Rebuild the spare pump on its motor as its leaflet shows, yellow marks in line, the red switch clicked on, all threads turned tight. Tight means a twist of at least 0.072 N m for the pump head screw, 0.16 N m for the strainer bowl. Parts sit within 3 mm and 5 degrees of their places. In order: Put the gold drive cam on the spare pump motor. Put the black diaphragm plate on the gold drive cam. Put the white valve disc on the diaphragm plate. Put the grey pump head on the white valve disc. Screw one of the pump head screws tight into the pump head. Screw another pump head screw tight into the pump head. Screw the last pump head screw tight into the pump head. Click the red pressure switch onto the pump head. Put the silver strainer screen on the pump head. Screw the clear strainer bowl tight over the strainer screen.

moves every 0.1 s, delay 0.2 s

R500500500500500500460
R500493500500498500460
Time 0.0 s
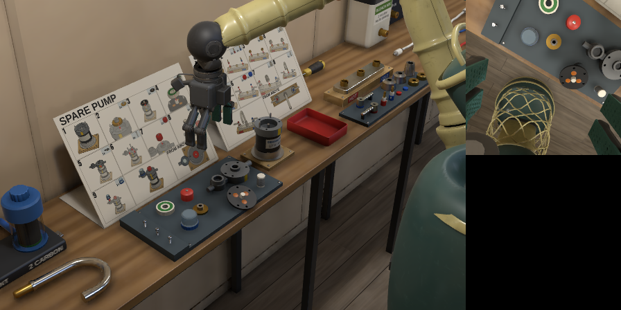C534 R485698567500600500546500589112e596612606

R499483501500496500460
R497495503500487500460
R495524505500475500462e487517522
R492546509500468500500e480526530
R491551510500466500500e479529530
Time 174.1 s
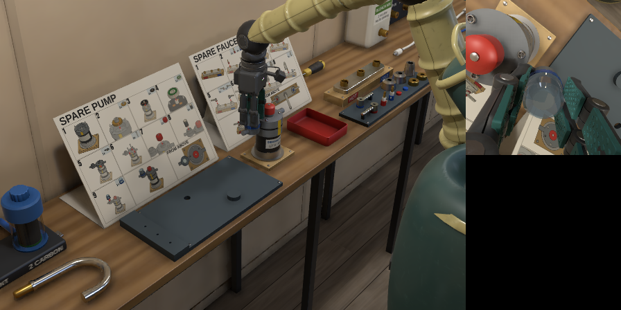C534 R511722630499600501461501408038e589603561

R501501498499500500516
hold
hold
hold
hold
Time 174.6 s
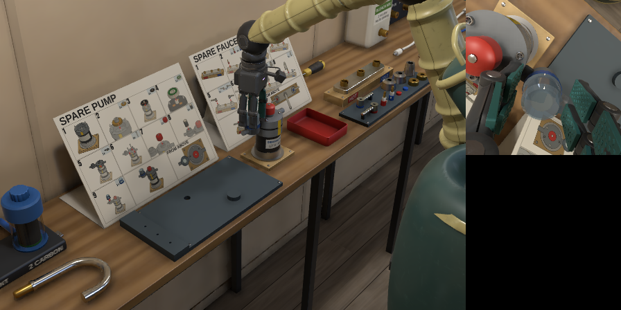C534 R511722630500600500461500408055e589603561

hold
hold
Re505499508
Re512497518
R500500500e515496523
Re515496524
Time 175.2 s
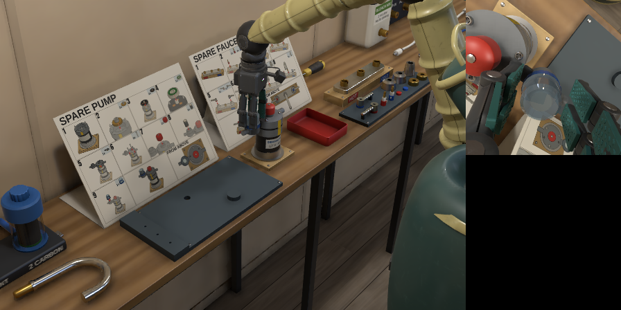C534 R511722630500600500461500408054e589602563

Re515497524
R500498500e515498522
R500488500500496500500e512497509
R500476499500490500500e514495500
R503467496501485500500e522492500
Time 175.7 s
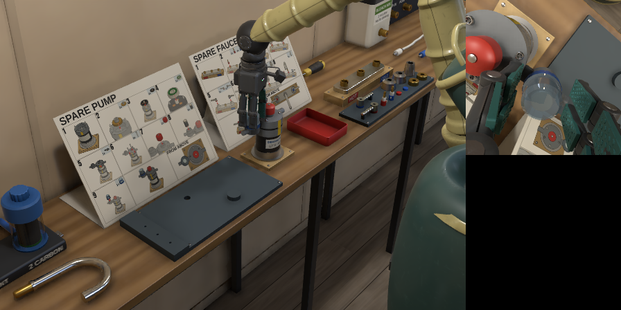C534 R512721630500600500461500408054e597601575

R508466494500483500500
R509476495500487500500
R505489496500493500500
R502497496500496499500
R503498497499496499500
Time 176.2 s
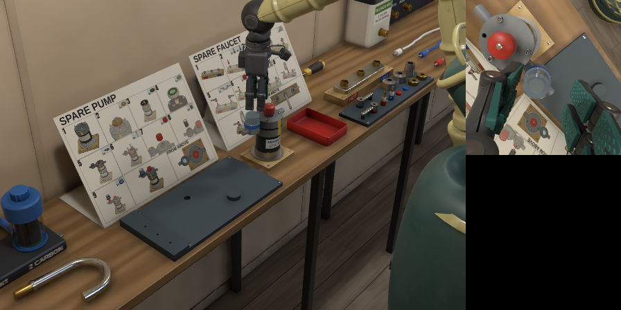C534 R514707628500600501485501401054e608597575

R505496497499497500500
R505496497500497500500
R504496496500497500500
R503496496500497500500
R503496497500496500500
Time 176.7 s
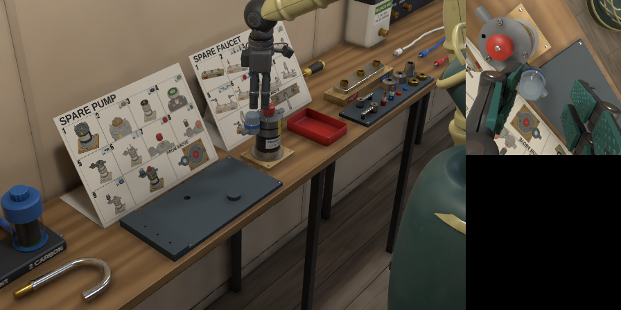C534 R516705626500600500492500400054e612596575

R504497497500496500500
R504497497500497500500
R504496497500497500500
R504496497500497500500e508499503
R504498495499496499500e513501518
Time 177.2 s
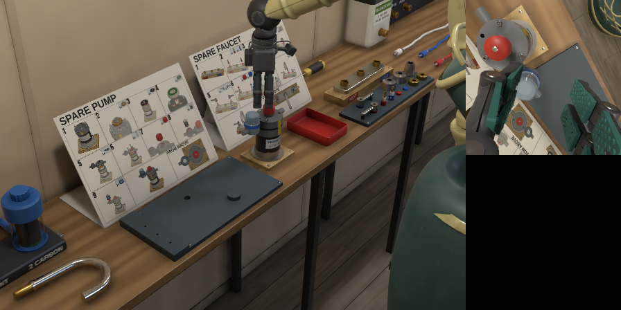C534 R518704625500600500497500400054e615595575

R505502493498496498500e523506545
R505502495498496498500e531513566
R504497498500496500500e534519573
R503490500502497502500e535523570
R508485496501493503500e533518547
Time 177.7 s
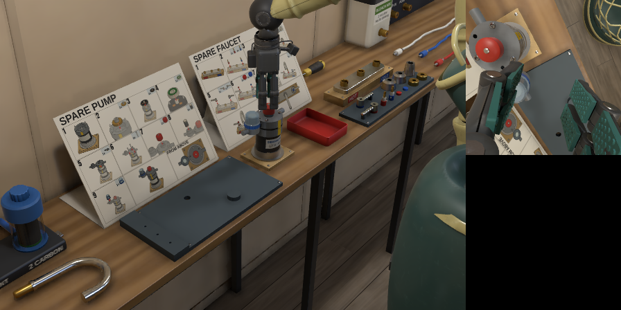C534 R521703622502600498505498400054e625598592

R514484490500488501500e530513529
R511489490500490500500e519509517
R504496495e507504508
hold
hold
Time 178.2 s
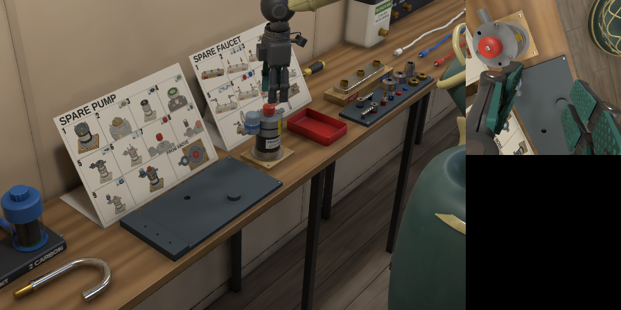C534 R526697619500600501519501402054e641606615

hold
R500500500
hold
hold
hold
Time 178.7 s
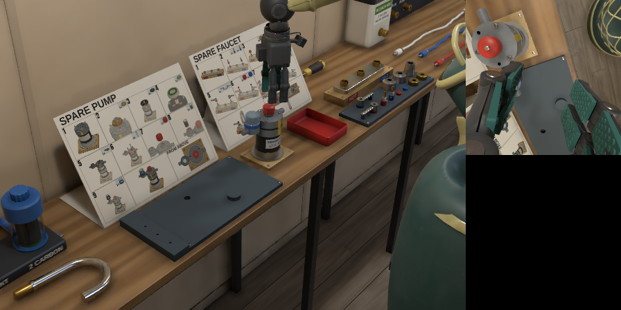C534 R525697620500600500519500402054e641606615

hold
hold
hold
hold
hold
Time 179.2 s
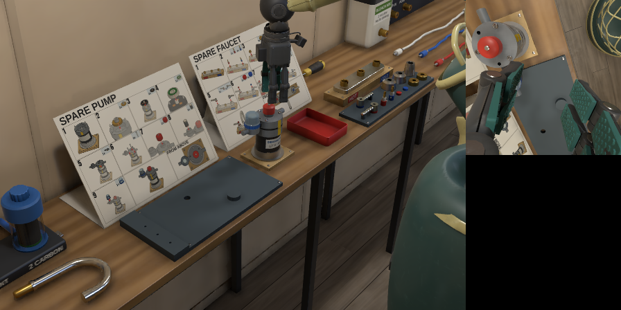C534 R525697620500600500519500402054e641606615

hold
hold
hold
hold
hold
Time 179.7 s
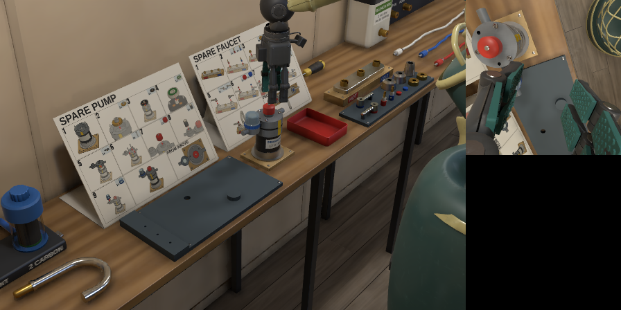C534 R525697620500600500519500402054e641606615

done
